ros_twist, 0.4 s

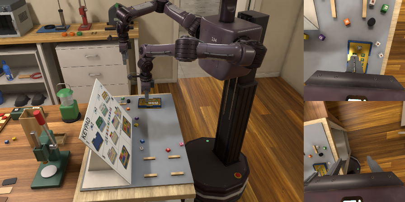R 479 -408 188, 0 0 -100, -40 -92 0, 77. L 453 -109 66, 0 0 -100, -40 -92 0, 3. Base. Camera 828 955 800, -30 -78 -56, -93 37 -3

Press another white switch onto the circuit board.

right_twist: {linear: {x: 0.000, y: 0.000, z: 0.000}, angular: {x: 0.00, y: 0.00, z: 0.00}}
right_gripper: {position: 0.077}
left_twist: {linear: {x: 0.001, y: 0.001, z: -0.036}, angular: {x: 0.00, y: 0.00, z: 0.00}}
left_gripper: {position: 0.000}
cmd_vel: {linear: {x: 0.000, y: 0.000}, angular: {z: 0.000}}
